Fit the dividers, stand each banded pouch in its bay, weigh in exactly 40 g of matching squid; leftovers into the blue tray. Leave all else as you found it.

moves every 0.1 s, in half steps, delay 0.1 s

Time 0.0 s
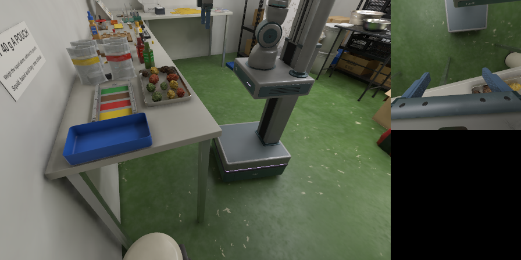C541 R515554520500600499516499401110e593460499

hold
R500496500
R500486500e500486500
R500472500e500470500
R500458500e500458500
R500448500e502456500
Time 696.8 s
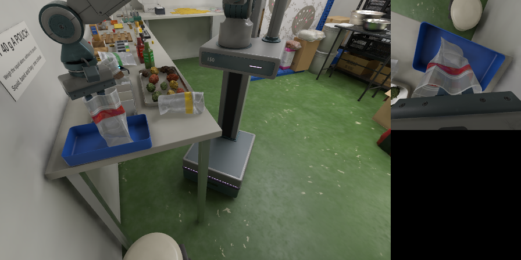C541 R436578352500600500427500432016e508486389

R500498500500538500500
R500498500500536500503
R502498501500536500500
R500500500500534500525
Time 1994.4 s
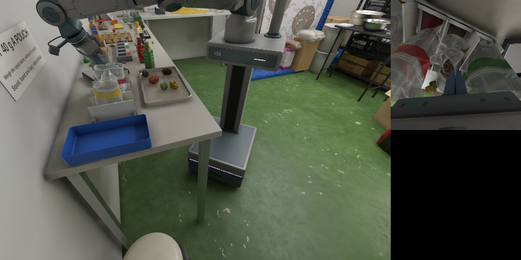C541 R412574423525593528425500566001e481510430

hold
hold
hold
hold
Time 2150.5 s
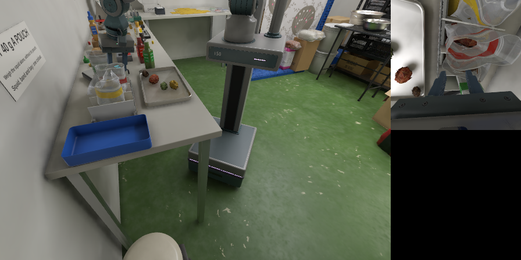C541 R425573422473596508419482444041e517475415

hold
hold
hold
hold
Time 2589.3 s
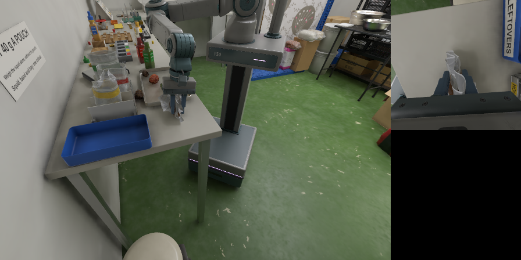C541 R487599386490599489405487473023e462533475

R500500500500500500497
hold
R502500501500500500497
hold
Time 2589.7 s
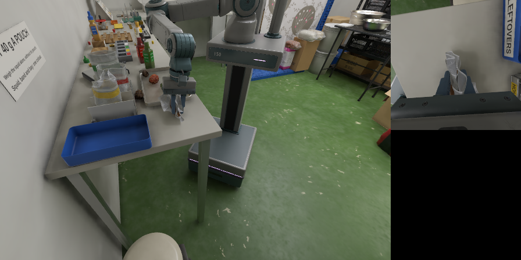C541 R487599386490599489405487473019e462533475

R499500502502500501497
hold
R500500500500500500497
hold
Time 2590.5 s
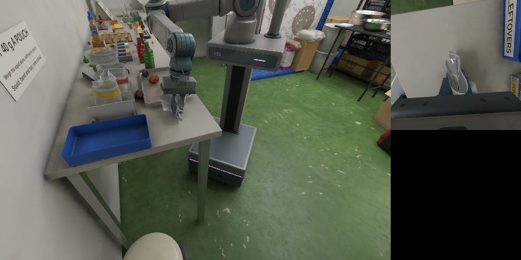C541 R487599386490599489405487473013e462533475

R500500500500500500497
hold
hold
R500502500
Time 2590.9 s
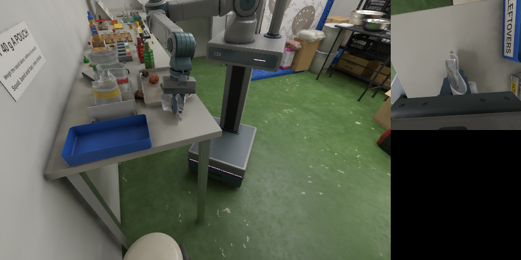C541 R487599386490599489405487473010e462533475

R500502500500500500497
hold
hold
hold
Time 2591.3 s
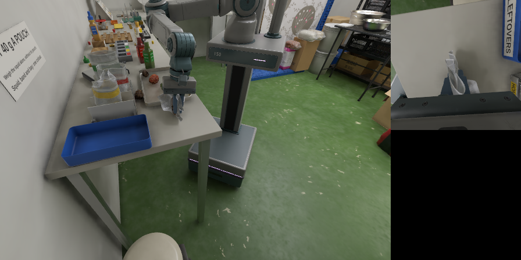C541 R487599386490599489405487473008e462533475

hold
hold
hold
hold
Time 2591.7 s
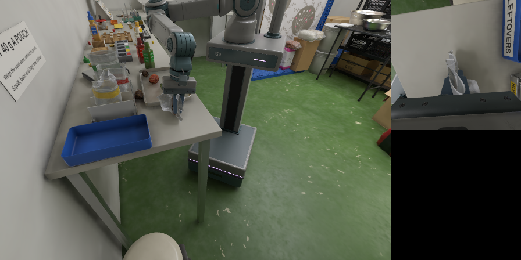C541 R487599386489599489405487473008e462533475

hold
hold
hold
hold
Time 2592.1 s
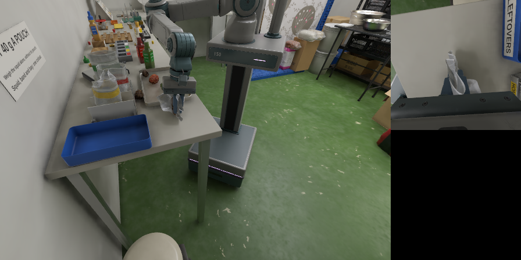C541 R487599386490599489405487473007e462533475

hold
hold
hold
hold
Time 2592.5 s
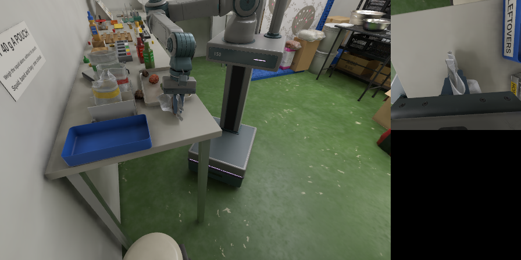C541 R487599386490599489405487473007e462533475

hold
R500502500500500500497
hold
hold
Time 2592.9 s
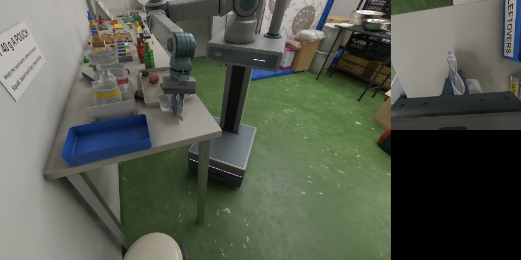C541 R487599386490599489405487473004e462533475

hold
hold
R500502500500500500507
hold
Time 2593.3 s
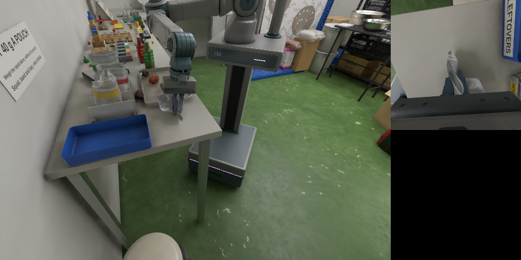C541 R487599386489599489405487473004e462533475

hold
hold
R500502500500500500507
R500502500
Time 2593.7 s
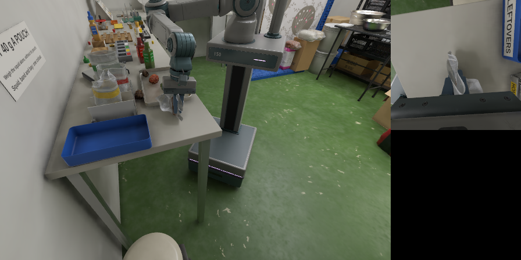C541 R487599386489599489405487473006e462533475

hold
hold
hold
hold
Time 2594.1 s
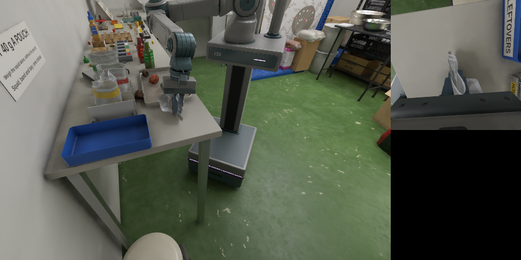C541 R487599386489599489405487473006e462533475

hold
hold
hold
hold
hold
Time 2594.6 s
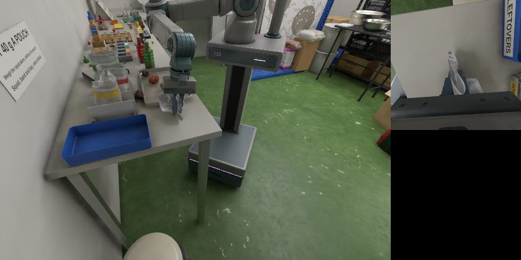C541 R487599386489599489405487473006e462533475

hold
hold
hold
hold
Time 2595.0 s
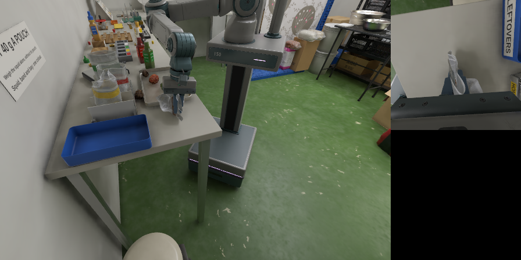C541 R487599386489599489405487473006e462533475

hold
hold
hold
hold
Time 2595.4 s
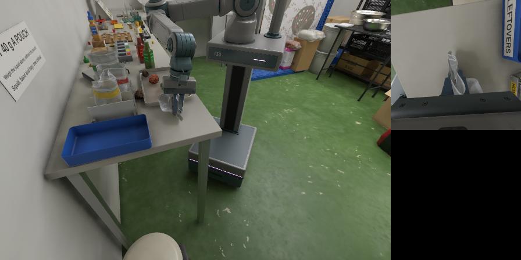C541 R487599386489599489405487473006e462533475

hold
hold
hold
hold
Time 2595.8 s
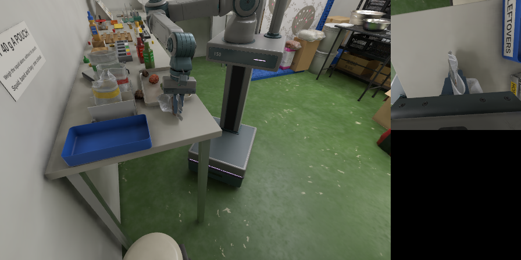C541 R487599386489599489405487473006e462533475

hold
hold
hold
hold
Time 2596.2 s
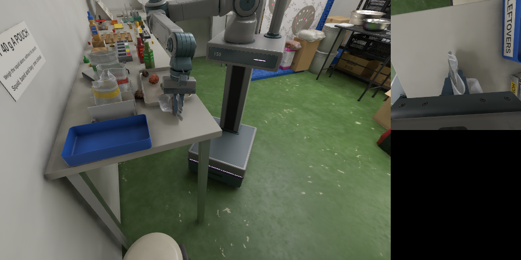C541 R487599386489599489405487473006e462533475

hold
hold
hold
hold
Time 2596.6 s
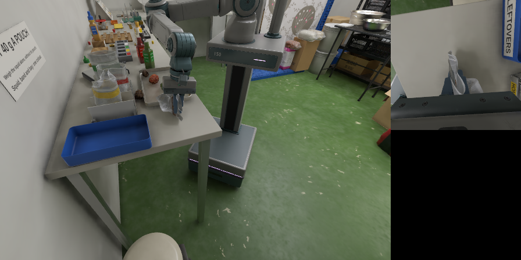C541 R487599386489599489405487473006e462533475

hold
hold
hold
hold
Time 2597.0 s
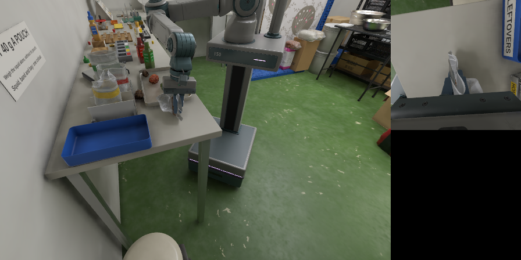C541 R487599386489599489405487473006e462533475

hold
hold
hold
hold
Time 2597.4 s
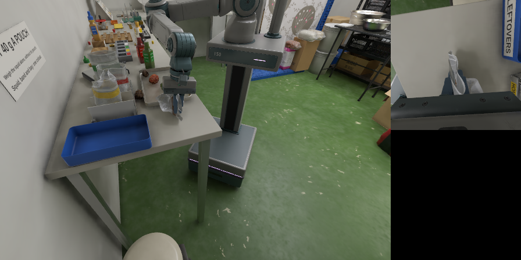C541 R487599386489599489405487473006e462533475

hold
R502472494510500501500
R505444489518500501500e506462452
R507428483520500502500
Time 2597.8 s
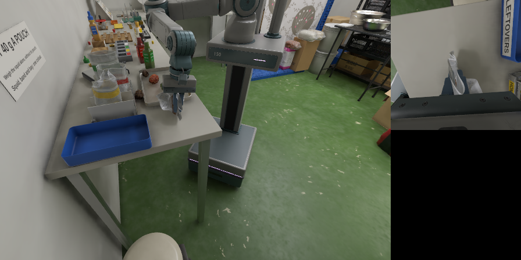C541 R487596386489599493405487473006e462531474

R506436487518500501500
R502458492
hold
hold
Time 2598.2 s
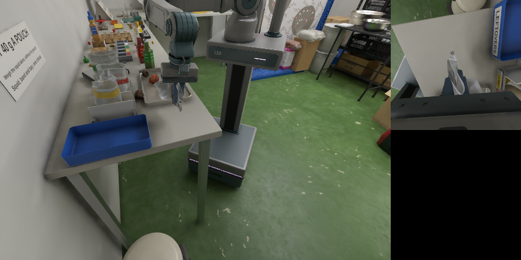C541 R488585384488599503405489471006e463522464

R499500502
hold
hold
R500500500502500501500
hold
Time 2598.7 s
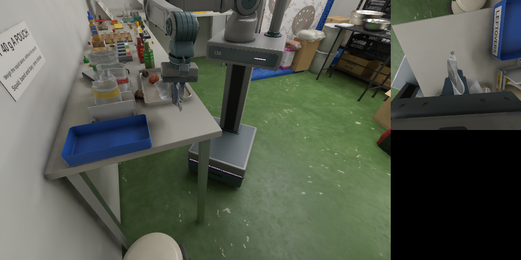C541 R488585384488599503405489471006e463522464

hold
hold
hold
hold
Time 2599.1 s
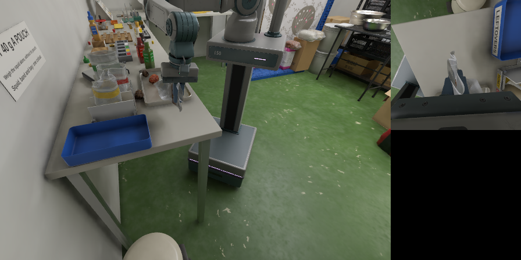C541 R488585384488599503405489471006e463522464

hold
hold
hold
hold
hold
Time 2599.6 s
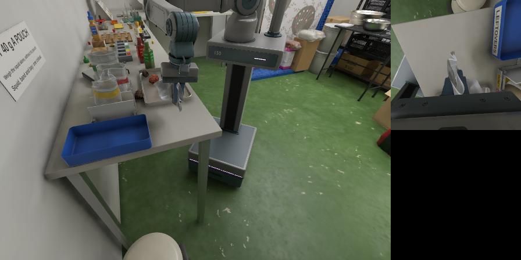C541 R488585384488599503405489471006e463522464

hold
hold
hold
hold
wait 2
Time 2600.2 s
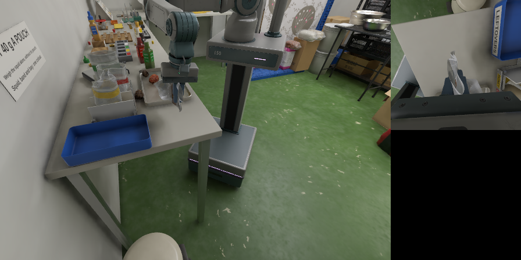C541 R488585384488599503405489471006e463522464

hold
hold
hold
hold
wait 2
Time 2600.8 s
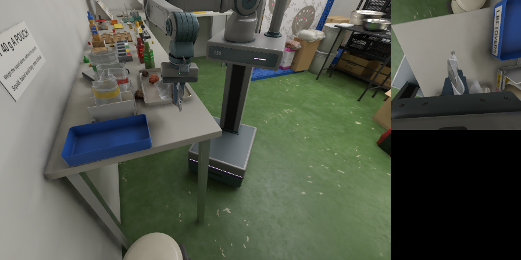C541 R488585384488599503405489471006e463522464

hold
hold
hold
hold
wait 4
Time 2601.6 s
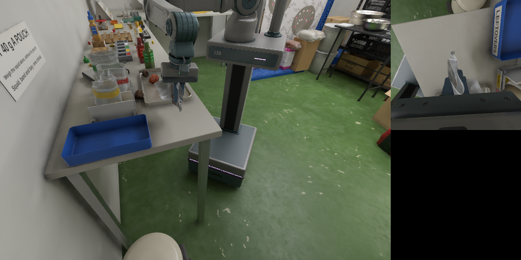C541 R488585384488599503405489471006e463522464

hold
hold
hold
hold
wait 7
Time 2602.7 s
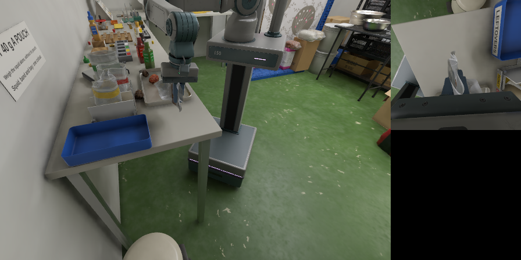C541 R488585384488599503405489471006e463522464

hold
hold
hold
hold
hold
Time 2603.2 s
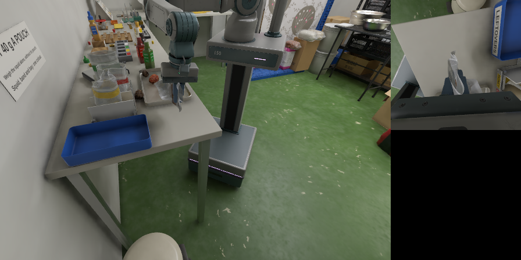C541 R488585384488599503405489471006e463522464

hold
hold
hold
hold
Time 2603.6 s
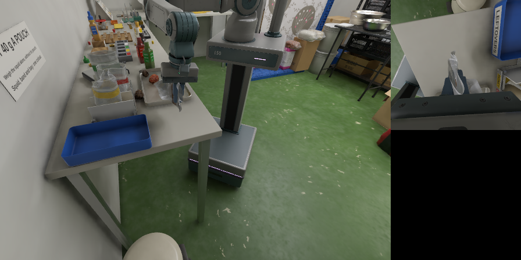C541 R488585384488599503405489471006e463522464

hold
hold
hold
hold
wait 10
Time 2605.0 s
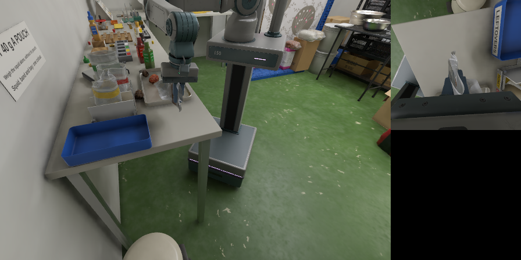C541 R488585384488599503405489471006e463522464

hold
hold
hold
hold
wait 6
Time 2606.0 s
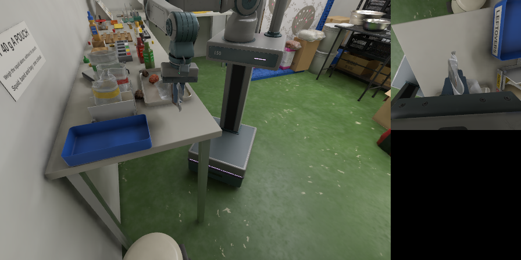C541 R488585384488599503405489471006e463522464

hold
hold
hold
hold
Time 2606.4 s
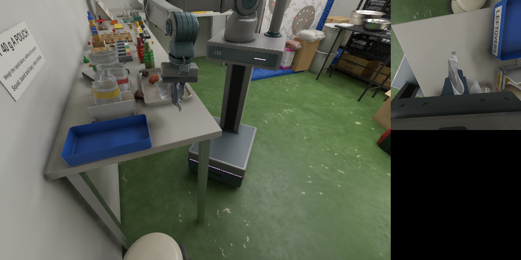C541 R488585384488599503405489471006e463522464

hold
hold
hold
hold
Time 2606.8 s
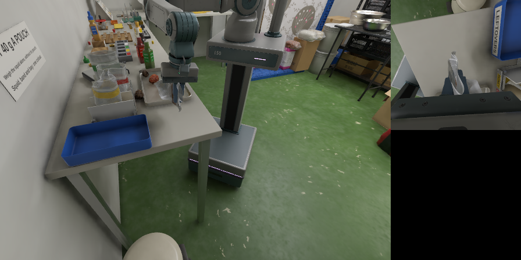C541 R488585384488599503405489471006e463522464

hold
hold
hold
hold
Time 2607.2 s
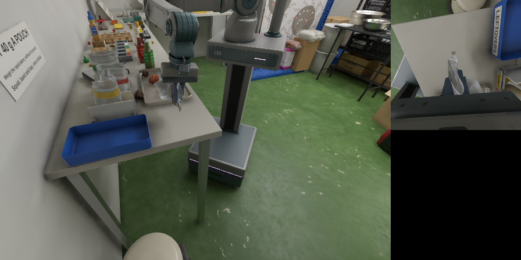C541 R488585384488599503405489471006e463522464

R500500500501486498500
R500500500502472499500
R500498500502464499500
R502498499502464499500e499498504
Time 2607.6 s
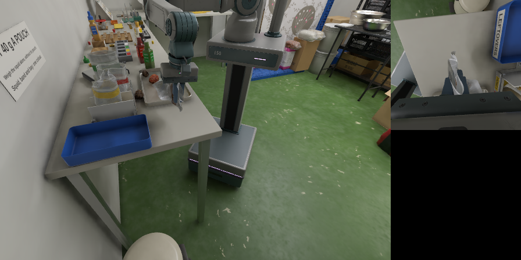C541 R488585384488599503408490463005e463521464

R502498499502464499500
R502500499502464499500
R500500500502464499500e499498504
R500500500502464499500
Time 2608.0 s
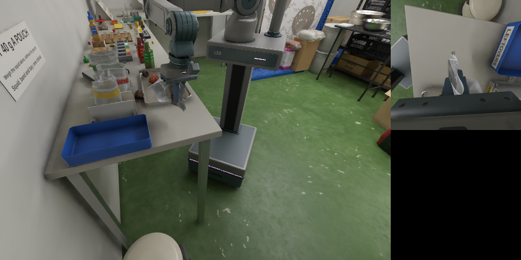C541 R488585384489599502418492443005e463520465

R500498500502464499500
R502498499504464499500e498498499
R502500501505464497500
R502500499503464497500
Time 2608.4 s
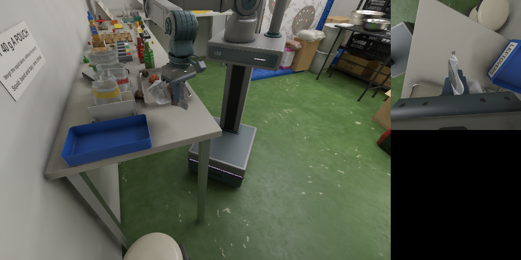C541 R488585384490599501438494422006e463520465

R500500500502462499500
R502500501502460499500e500500500
R502500501504458499500
R502500501502460499500
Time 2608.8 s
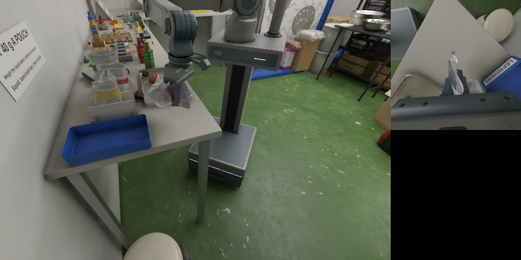C541 R489585383491600501461497408005e463520465

R502500501502466499500e500500500
R502502501502470499500
R501506498501470498500
R500510500501466498500e499506504
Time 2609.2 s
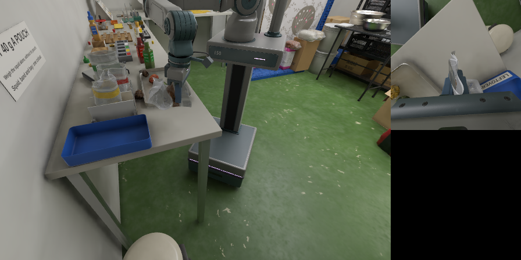C541 R489585384492600501485500401005e463520465

R499512502501464498500e498510506
R499512502500464500500
R500512500500464500500
R500512500501464498500
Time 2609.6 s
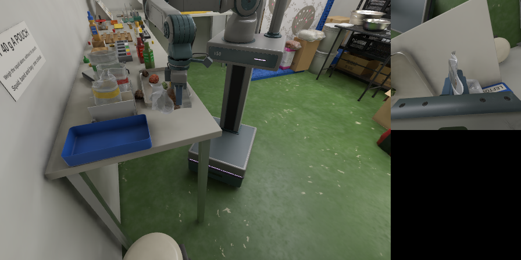C541 R489587384493600499510500401005e463521466

R499524502501468498500
R499534502501474498500e501526504
R499548502500484500500e499534502
R500552500500494500540e502534499
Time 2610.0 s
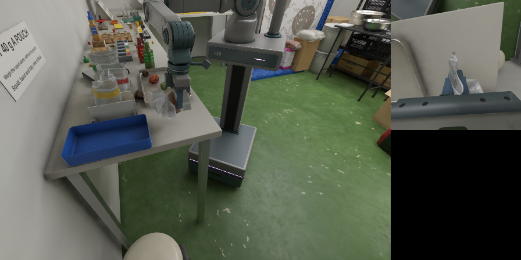C541 R489592384495600499532500405005e462523467

R502540501500500500540
R501510498500500500540
R499502502499500502540
R500500500499500502528
